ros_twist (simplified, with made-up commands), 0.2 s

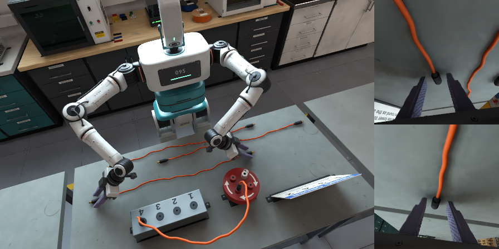R 477 -526 21, 2 -71 -70, 100 3 0, 44. L 474 224 21, 7 69 -72, -100 10 0, 44. Base. Camera 970 -152 951, -64 12 -76, 28 96 -9

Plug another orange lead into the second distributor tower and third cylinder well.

right_twist: {linear: {x: -0.004, y: -0.006, z: -0.010}, angular: {x: 0.00, y: 0.00, z: 0.00}}
right_gripper: {position: 0.044}
left_twist: {linear: {x: 0.002, y: 0.006, z: -0.011}, angular: {x: 0.00, y: 0.00, z: 0.00}}
left_gripper: {position: 0.044}
cmd_vel: {linear: {x: 0.000, y: 0.000}, angular: {z: 0.00}}
